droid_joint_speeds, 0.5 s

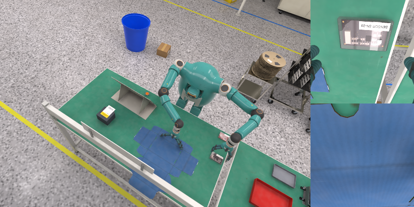R joints 97 18 -79 60 70 -72 -24, 607 51 0, 32 3 -95, 0 100 3, 126, tips 0 -102 125, 12 101 129, -12 101 129. L joints 71 90 -56 94 93 -74 -67, 514 441 94, 21 -2 -98, 0 100 -2, 122, tips 0 71 145, 12 -69 147, -12 -69 147. Torso joints 456. Base. Camera 1303 137 1464, -54 -23 -81, -51 85 10

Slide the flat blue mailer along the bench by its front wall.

[-0.01, 0.03, -0.03, 0.52, -0.14, -0.19, 0.55, 0.00, 0.000, 0.000, 0.000, 0.000, -0.001, 0.000, 0.000, 0.000, 0.000, 0.00, 0.00, 0.00, 0.00, 0.00, 0.00, 0.00, 0.03, 0.000, 0.000, 0.000, 0.000, 0.000, 0.000, 0.000, 0.000, 0.000, 0.000, 0.000, 0.000, 0.000]
